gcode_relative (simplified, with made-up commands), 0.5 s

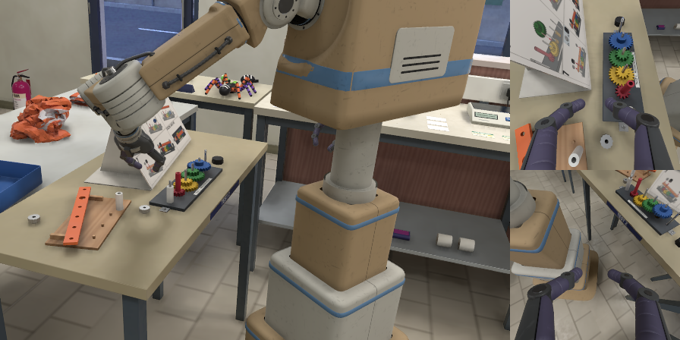R 224 -140 131, -4 64 -77, 100 6 -1, 38, tips 0 -27 146, 0 27 146. L 393 331 97, 39 -48 -79, -77 -64 0, 29, tips 0 23 146, 0 -23 147. Base. Camera -659 856 594, 70 -59 -39, -62 -78 7

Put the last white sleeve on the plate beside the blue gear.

T1 G91 G1 X0.0 Y0.4 Z0.1 A0.0 B0.0 C0.0 S38.0
T2 G91 G1 X-21.5 Y79.7 Z-10.0 A-1.8 B-1.6 C3.3 S29.5
